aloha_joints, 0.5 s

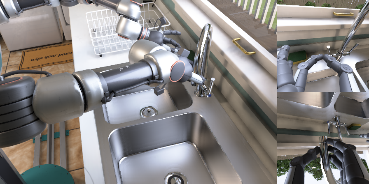R joints -61 137 51 76 -71 27 98, 787 -269 1163, 73 27 -63, -34 94 0, 16, tips 0 -15 143, 23 18 147, 0 19 147, -23 10 144. L joints 96 13 -101 65 -136 40 -24, 837 3 1087, 86 -24 -45, -26 -96 0, 0, tips 0 9 144, 23 -90 138, 0 -5 146, -23 -90 138. Torso joints 730. Camera 488 -834 1660, 14 73 -67, 97 -24 -6
[1.667, 0.223, -1.762, 1.137, -2.378, 0.693, -0.415, 0.00, 0.000, 0.009, 0.144, 0.023, -0.090, 0.138, 0.000, -0.005, 0.146, -0.023, -0.090, 0.138, -1.063, 2.399, 0.885, 1.333, -1.241, 0.476, 1.716, 0.13, 0.000, -0.015, 0.143, 0.023, 0.018, 0.147, 0.000, 0.019, 0.147, -0.023, 0.010, 0.144, 0.730]

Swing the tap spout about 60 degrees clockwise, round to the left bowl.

[1.666, 0.222, -1.762, 1.134, -2.378, 0.693, -0.416, 0.00, 0.000, 0.007, 0.143, 0.023, -0.090, 0.139, 0.000, -0.001, 0.144, -0.023, -0.090, 0.139, -0.871, 2.506, 0.725, 1.582, -1.540, 0.419, 2.246, 0.02, 0.000, -0.008, 0.141, 0.023, 0.011, 0.144, 0.000, 0.011, 0.145, -0.023, 0.012, 0.145, 0.731]
